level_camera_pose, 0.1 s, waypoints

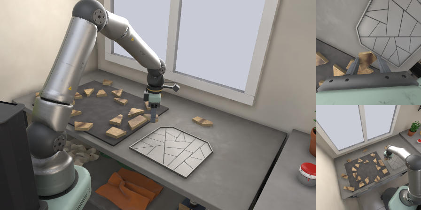R 18 606 1054, -1 100 -1, 2 -1 -100, 52. Base. Camera 685, 3 46 89, 100 -6 0
R504651514499600499502499400052 B500500500

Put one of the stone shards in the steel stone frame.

R517651509500600499480500402043
